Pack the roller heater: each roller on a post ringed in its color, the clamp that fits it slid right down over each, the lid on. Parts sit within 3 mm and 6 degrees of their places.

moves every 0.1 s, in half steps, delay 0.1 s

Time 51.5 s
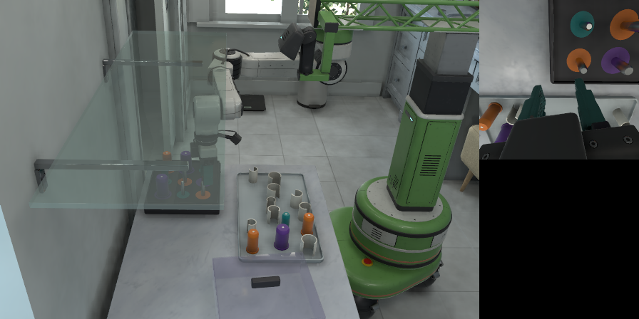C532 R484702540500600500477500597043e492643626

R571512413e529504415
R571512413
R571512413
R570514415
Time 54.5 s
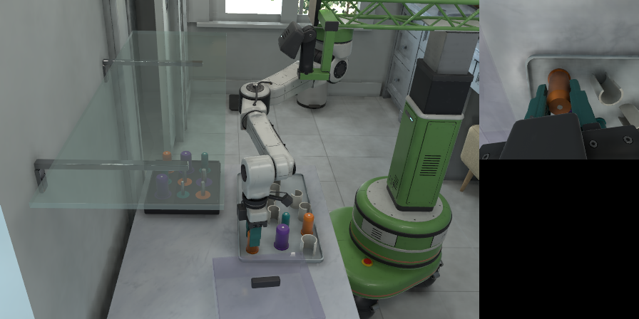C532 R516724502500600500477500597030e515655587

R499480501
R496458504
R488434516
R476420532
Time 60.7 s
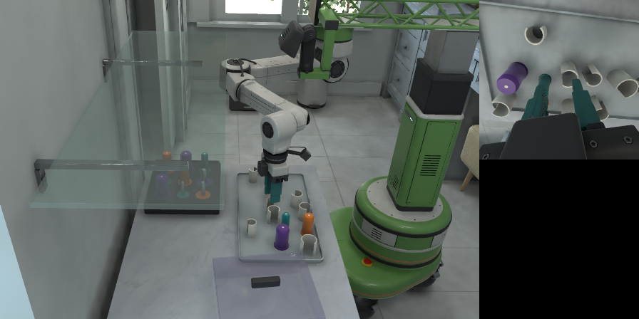C532 R533707527499600500468500595036e500644607

R548524471
R529520483
R512518492
hold
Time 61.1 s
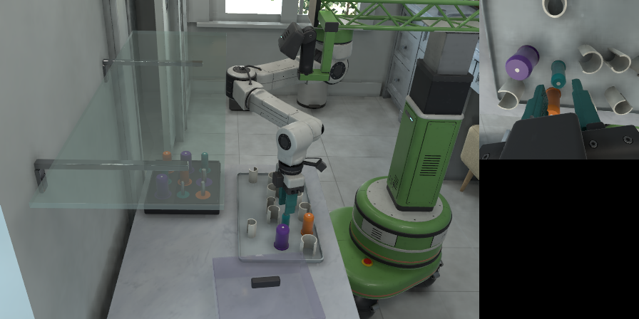C532 R540711523500600500467500595036e504647601

hold
hold
R500500500
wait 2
R500516500
R500534500
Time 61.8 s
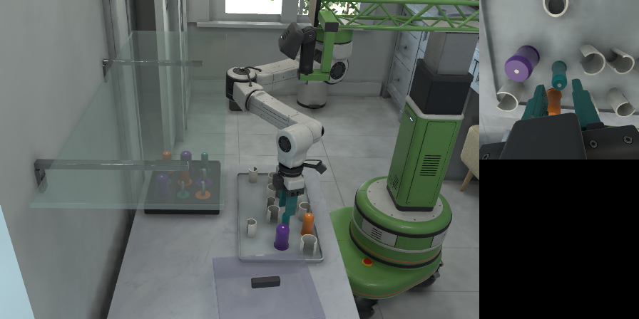C532 R540712522500600500467500595036e504648601

R501548501
R503548500
R500536500
R500522500
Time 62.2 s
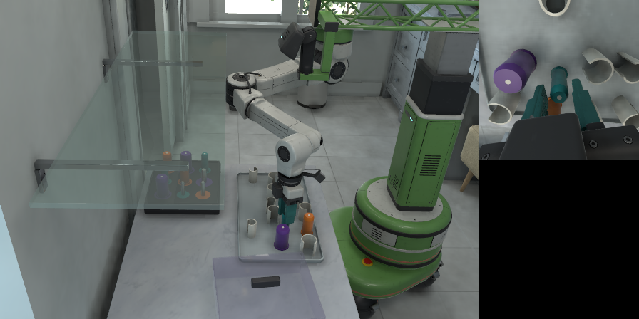C532 R540722523500600500467500595036e504654601

hold
hold
hold
R500500500500500500464
hold
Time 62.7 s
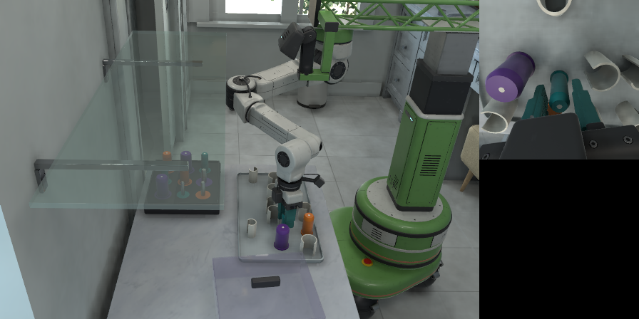C532 R540724523500600500467500595036e504655601

hold
hold
hold
hold
hold
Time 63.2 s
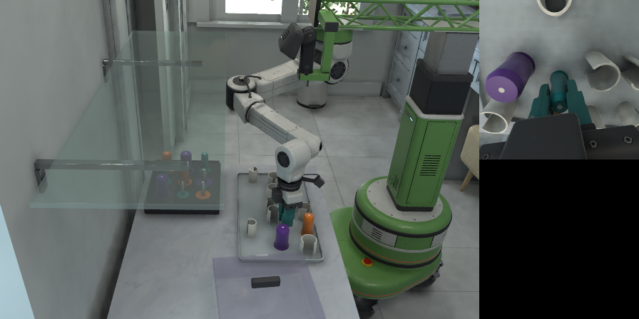C532 R540724523500600500467500595023e504655601

hold
R500488500e499486501
R499470501
R492444503
R482422508
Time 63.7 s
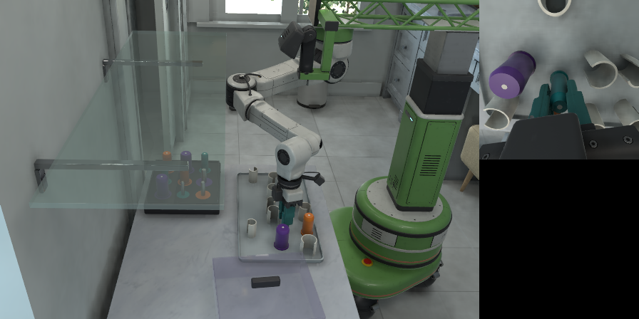C532 R540720523500600500467500595023e504651601

R465412514
R446416521e479448538
R428432529e477452546
R414450535
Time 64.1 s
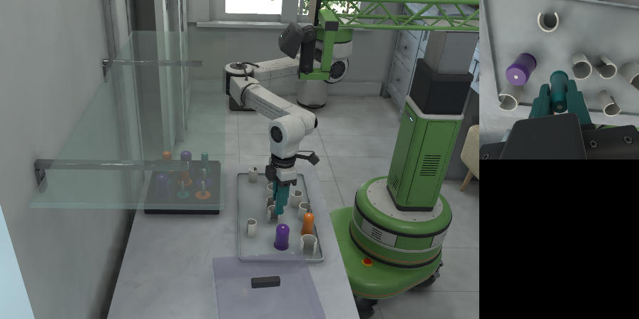C532 R531702526500600499467500594023e499641609

R405470538
R400482538
R398490540e480494552
R398494540e483492552
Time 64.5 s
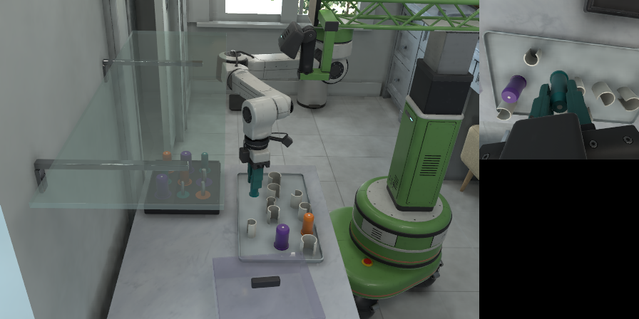C532 R511696534500600500467500595023e494639621

R401492540
R400494541
R398492540
R398492540e493494531
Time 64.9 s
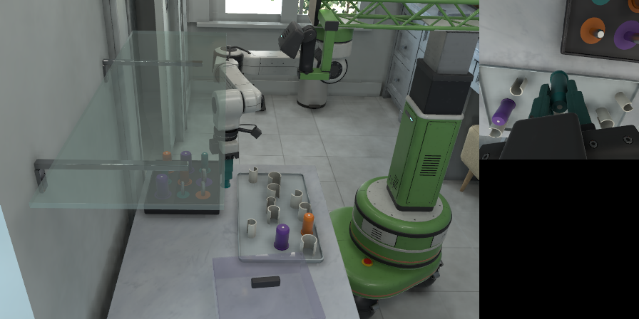C532 R489695543500600500467500594023e492639630

R403492538
R407492537
R419498532
R435504527
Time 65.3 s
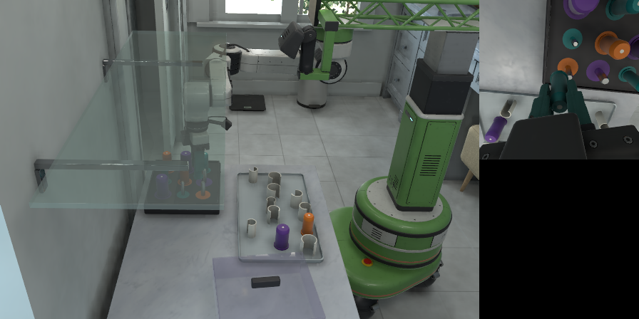C532 R469694551500600500467500594023e491639634

R456512519
R478514509
R493512502e500500500
hold
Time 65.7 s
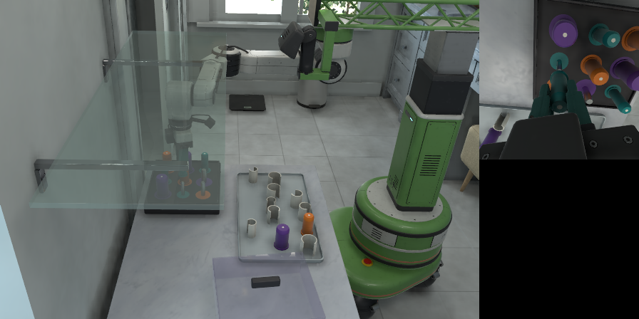C532 R461696554500600500467500594023e490641635

hold
R501500501
hold
R500508500
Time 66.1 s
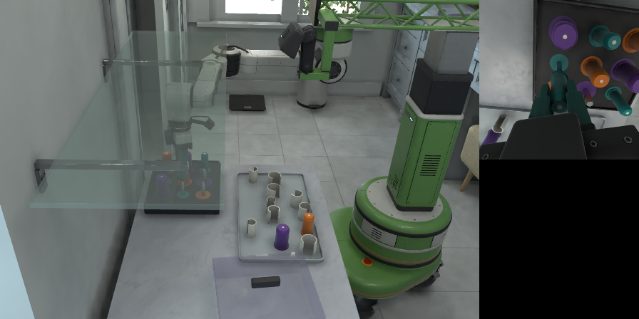C532 R461697554500600500467500595023e490641635

R500522500
R500532500
R500534500
R500542500
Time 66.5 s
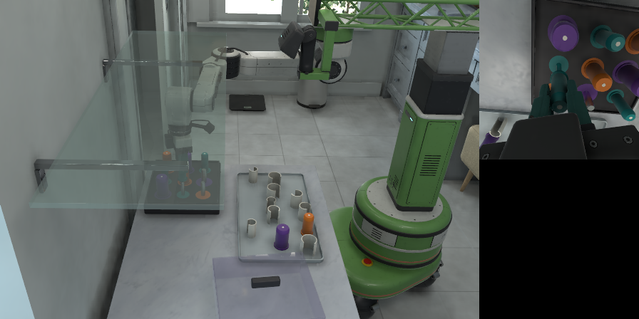C532 R460702554500600500467500595023e490644635

R500556500
R500556500e500526497
R500544500
R500526500500500500514
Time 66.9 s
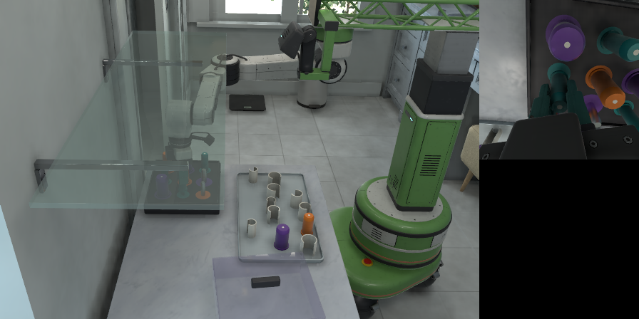C532 R460713554500600500467500595023e490650635

R500512500500500500509
hold
hold
hold
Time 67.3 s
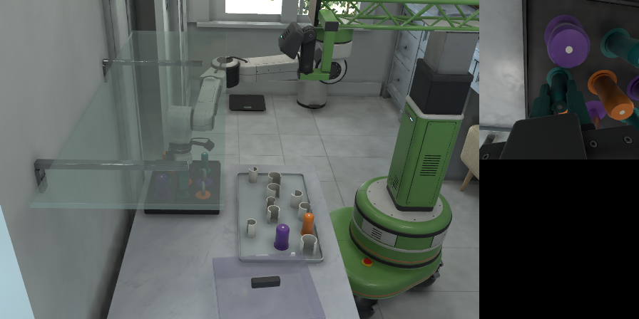C532 R460715554500600500467500595027e490651635

hold
R500486500
R500466500
R503440500
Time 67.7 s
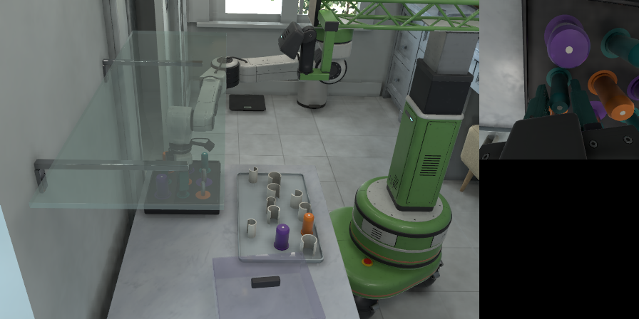C532 R460713554500600500467500594032e490649635

R510414495e500450497
R529412483e502446489
R558432463e506460478
R584464450e509480473
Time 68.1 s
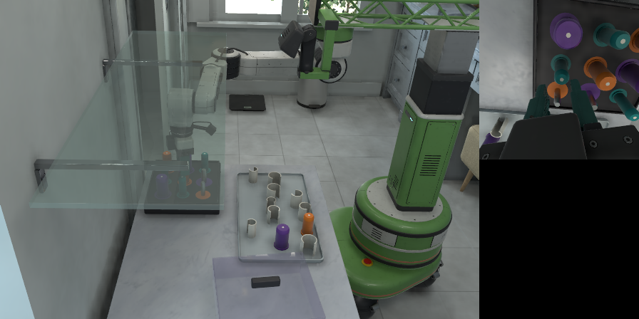C532 R465697551500600500467500595032e491640633

R595488443e510492463
R596508442500500500518e511504456
R595518441e513508450
R594522442e516510447
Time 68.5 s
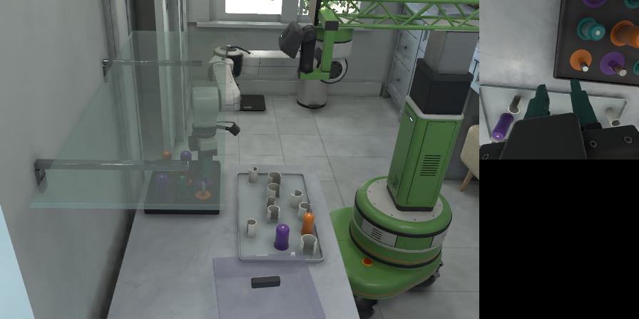C532 R484696539500600500467500595032e493640624

R596522442e519510447
R596522442e523512440
R595522441e527514438
R594522442e531510436
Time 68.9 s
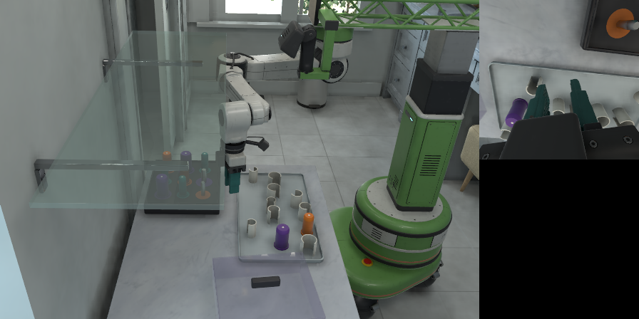C532 R505700527500600500467500595033e498642611

R595520443
R594520442
R591520445
R579522453e540510444
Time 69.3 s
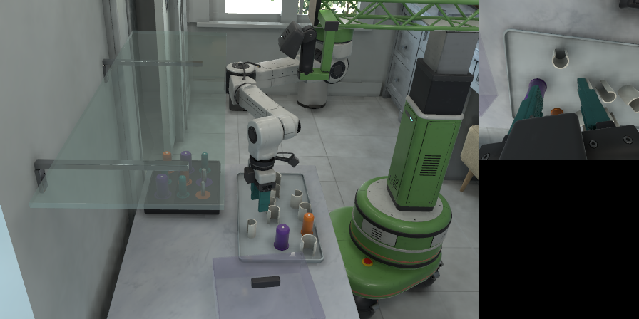C532 R524705515500600500467500595050e506645597

R562524462
R543524474
R522524488
R510516495
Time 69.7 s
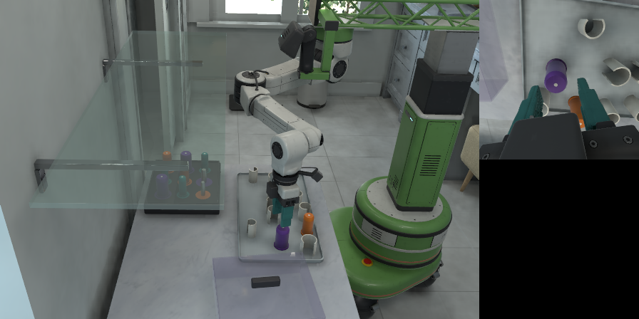C532 R536710508499600500467500595050e512648590

hold
hold
hold
R497516500
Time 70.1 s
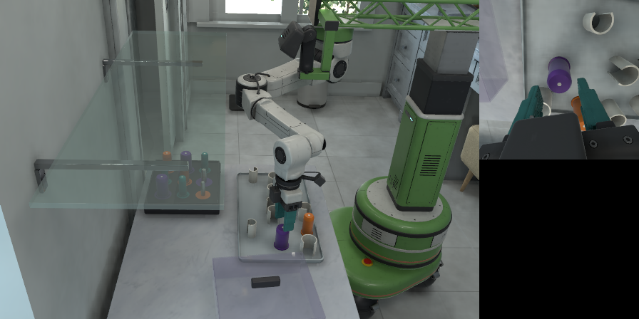C532 R537712507500600500467500595050e512648590

R497536500
R499548501
R501546501e504522496
R500536500e503512497
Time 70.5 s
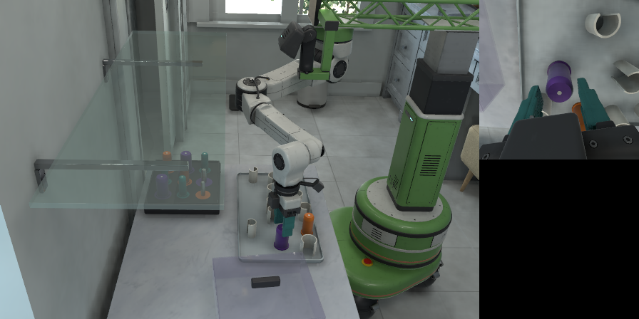C532 R537719507500600500467500595050e513653590

R500522500e503512497
R500510500e501508499
hold
hold
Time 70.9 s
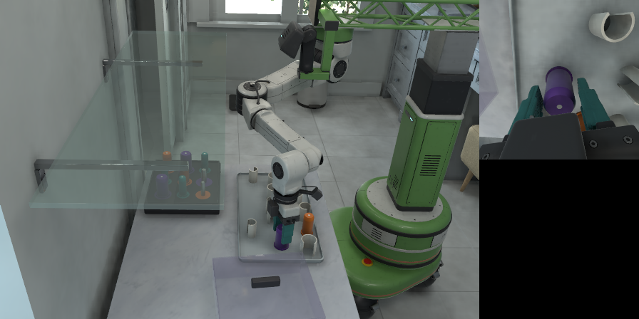C532 R537724507500600500467500595050e513655590

R501498501500500500460
R501498501500500500460
R500498500500500500460
hold
R500500500500500500460
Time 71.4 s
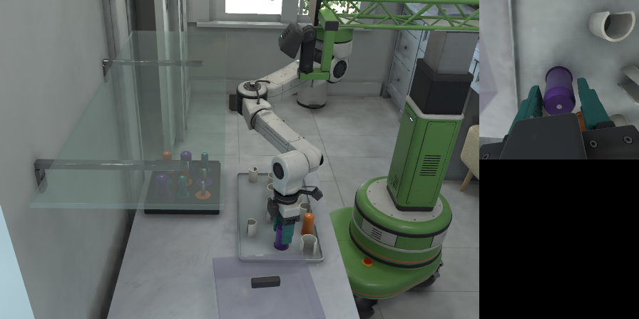C532 R537724507500600500467500595043e513655590

R500500500500500500462
R500496500
R497482503
R492462509
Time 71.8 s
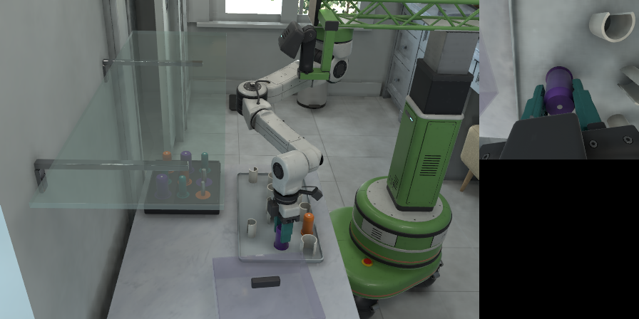C532 R537723507500600500467500595037e513654590

R477446525
R460438544
R446444559e452462562
R437456569e452468570
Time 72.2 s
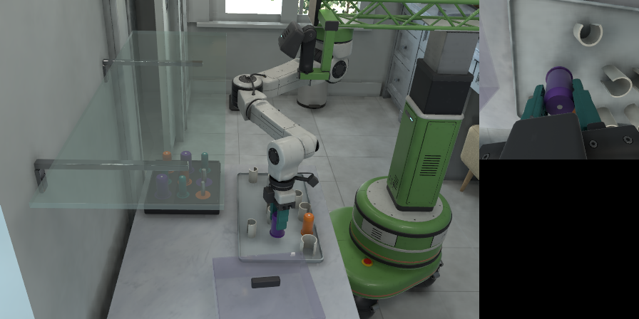C532 R530712514499600500467500595037e505647599

R431466572e454476577
R430472577e457480583
R430474577
R430474577
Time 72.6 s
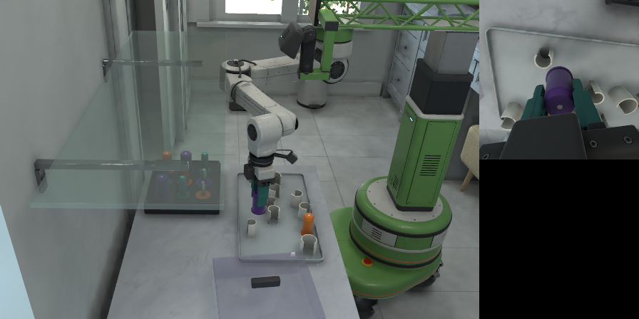C532 R516705530500600500467500595037e496643616

R430472574
R428474575
R430474577e481482583
R430474577e486480577
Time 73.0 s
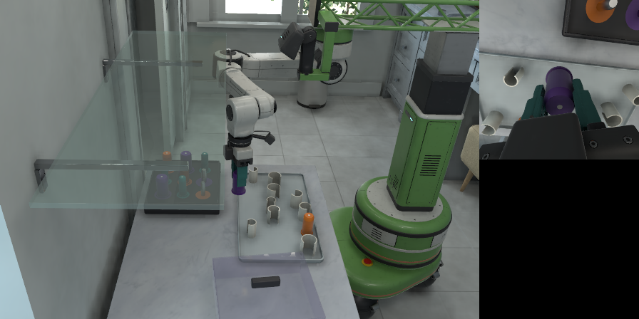C532 R501699546500600500467500595037e491640634

R431474575e491482575
R431476575e493490575
R432476571e497488568
R438486565
